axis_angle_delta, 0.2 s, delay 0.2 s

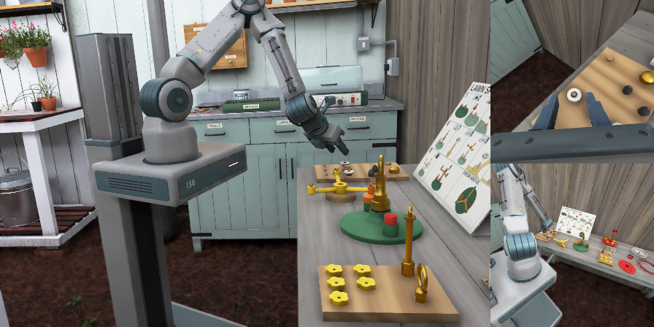R 409 373 74, 23 70 -68, 94 -33 -2, 42. Base. Camera 810 -814 365, -52 82 -25, 85 52 -7

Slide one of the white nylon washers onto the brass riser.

position: 0.2 1.1 -0.7; rotation: 0.41 -0.69 0.59 1.8
base: 0.0 0.0 0.0
